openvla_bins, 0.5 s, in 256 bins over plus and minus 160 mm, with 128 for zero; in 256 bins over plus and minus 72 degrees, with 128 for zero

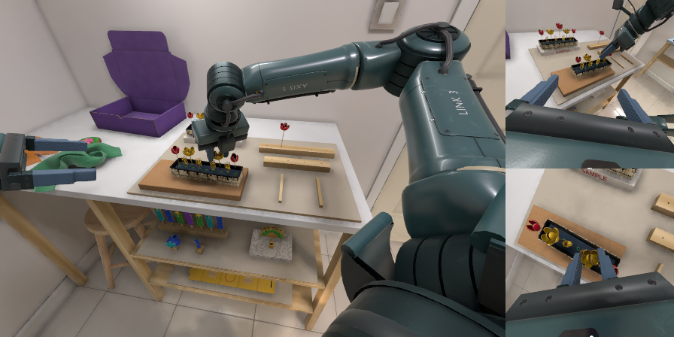R -89 -36 513, -21 46 86, 88 -29 37, 30. L -317 -18 377, 71 -5 70, 63 47 -62, 110. Base. Head -35 37. Camera 1185, 0 -80 -60

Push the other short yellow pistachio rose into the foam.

128 128 128 127 128 128 97 128 128 128 128 128 128 255 128 128 128 128 128
